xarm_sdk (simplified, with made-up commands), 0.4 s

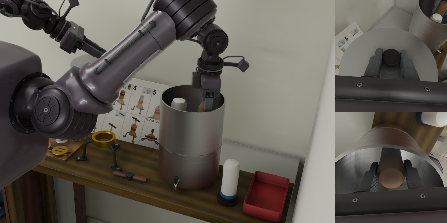R 502 -343 209, 0 0 -100, -86 -50 0, 42. L 489 -3 311, 49 -67 -56, -80 -60 0, 29. Base. Camera -478 -738 751, 79 41 -46, 48 -88 4
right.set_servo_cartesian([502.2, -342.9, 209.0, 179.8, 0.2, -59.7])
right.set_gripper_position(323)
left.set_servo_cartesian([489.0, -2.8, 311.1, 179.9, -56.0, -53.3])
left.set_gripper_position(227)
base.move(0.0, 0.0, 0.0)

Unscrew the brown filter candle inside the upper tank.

right.set_servo_cartesian([501.6, -342.3, 208.3, 180.1, -0.1, -92.8])
right.set_gripper_position(400)
left.set_servo_cartesian([489.1, -2.5, 311.5, 179.8, -56.1, -53.2])
left.set_gripper_position(6)
base.move(0.1, 0.0, 0.0)
